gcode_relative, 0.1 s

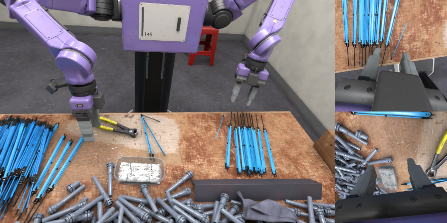R 557 -244 853, 24 8 -97, -97 10 -24, 64. L 443 262 873, 19 -9 -98, -32 -95 2, 44. Camera 987 -125 1344, -71 16 -69, 12 99 11

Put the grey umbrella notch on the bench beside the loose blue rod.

T1 G91 G1 X7.0 Y-5.1 Z-4.4 A-0.6 B-0.4 C4.0 S64.0
T2 G91 G1 X-4.5 Y-0.4 Z-8.0 A0.0 B-0.7 C-1.1 S39.1
